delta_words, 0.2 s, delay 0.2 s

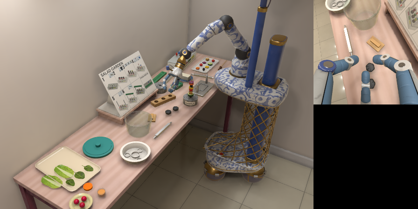R 77 1026 1745, -42 77 -49, -21 44 87, 33, tips 0 -24 147, 21 12 147, -21 12 146. Base. Camera 2074, 0 55 84, 100 0 0

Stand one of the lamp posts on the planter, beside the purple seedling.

R left 20 down 9 near 117 tipnear 17 cw 14 tipright 16 open 1t500500500i501501500m500500500
